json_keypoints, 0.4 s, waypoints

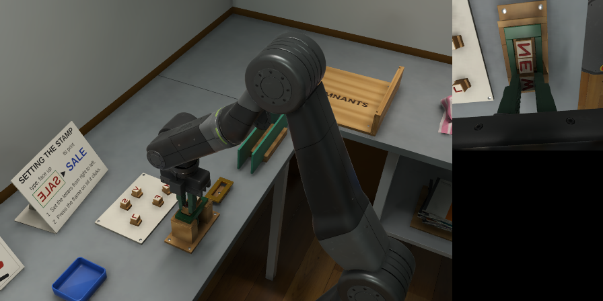R 523 109 106, 0 -1 -100, -92 -38 0, 17. Base. Camera -192 577 995, 59 -49 -64, -63 -77 1
{"arm": {"points": [523.1, 109.4, 225.9, 539.8, 115.6, 105.8, 505.7, 101.6, 106.0]}, "base": [0.0, 0.0, 0.000]}

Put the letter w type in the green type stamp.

{"arm": {"points": [522.8, 109.4, 217.9, 532.0, 112.5, 97.8, 513.5, 104.7, 97.9]}, "base": [0.6, 0.0, 0.000]}
